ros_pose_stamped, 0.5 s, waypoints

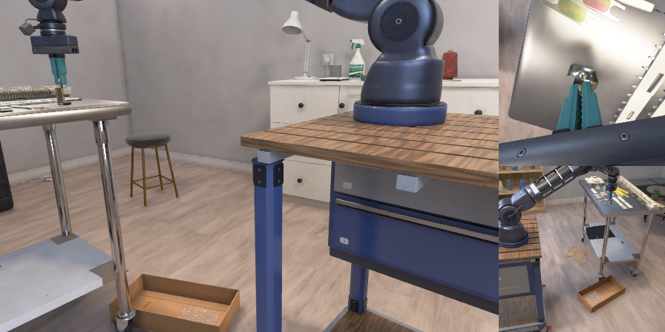R 960 331 941, 0 0 -100, 81 59 0, 3. Camera -144 775 966, 63 -73 -27, -76 -65 -2
pose: {position: {x: 0.9595, y: 0.3313, z: 0.9407}, orientation: {x: 0.452, y: 0.892, z: -0.001, w: 0.002}}
gripper: {position: 0.0033}

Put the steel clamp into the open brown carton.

pose: {position: {x: 0.9588, y: 0.3317, z: 0.9344}, orientation: {x: 0.862, y: 0.507, z: 0.000, w: 0.000}}
gripper: {position: 0.0002}
